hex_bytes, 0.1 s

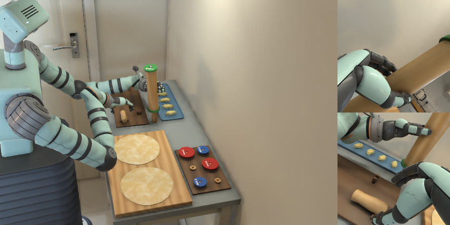R -177 903 1349, 7 90 43, 96 -18 21, 64, tips 13 1 104, 17 78 105, 3 78 105. L -42 800 1364, -11 -26 -96, -99 7 10, 39, tips 14 -13 105, 18 -64 105, 3 -64 106. Base. Camera 979, 2 56 83, 100 -3 0

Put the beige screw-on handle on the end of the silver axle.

7FB80385B8077F38017D880182E8008007CD8008007CE800800800800800800800B45800800800800800800800800800800800800
